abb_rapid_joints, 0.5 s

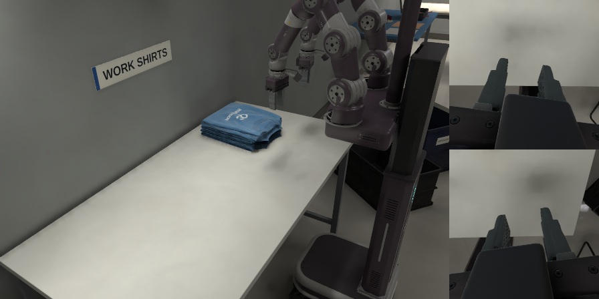R joints 3 16 7 126 1 31 -14, 371 -204 271, 1 1 -100, 17 -98 -1, 42. L joints -16 15 12 121 1 33 7, 365 97 271, 0 -1 -100, -16 -99 1, 42. Torso joints 801. Base. Camera -282 1402 904, 50 -71 -50, -83 -56 -4
T_ROB_R: MoveAbsJ [3.1,16.4,6.7,125.8,0.7,30.7,-13.7], vmax, fine, tool0;
T_ROB_R: g_MoveTo 42.4;
T_ROB_L: MoveAbsJ [-16.4,15.0,11.6,120.8,0.7,32.7,6.6], vmax, fine, tool0;
T_ROB_L: g_MoveTo 41.6;
Set_torso [801.2];
Set_base [0.0,0.0,0.0];

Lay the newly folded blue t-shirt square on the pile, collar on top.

T_ROB_R: MoveAbsJ [3.5,14.9,6.8,126.9,1.1,30.1,-16.1], vmax, fine, tool0;
T_ROB_R: g_MoveTo 82.4;
T_ROB_L: MoveAbsJ [-16.3,13.2,11.9,122.5,0.5,31.2,4.7], vmax, fine, tool0;
T_ROB_L: g_MoveTo 81.6;
Set_base [0.1,0.1,0.0];
